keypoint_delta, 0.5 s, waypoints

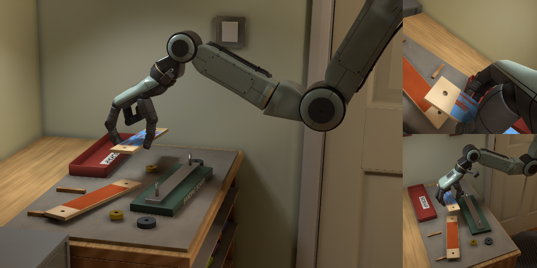R -156 442 1518, 1 100 -2, -97 1 25, 50, tips 19 21 148, 31 90 150, 9 91 150, -13 52 67. Camera 1407, 0 27 96, 100 -2 0

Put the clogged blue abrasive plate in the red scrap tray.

R427503596483501505511500494t503530493i498485497m499485496r500500500
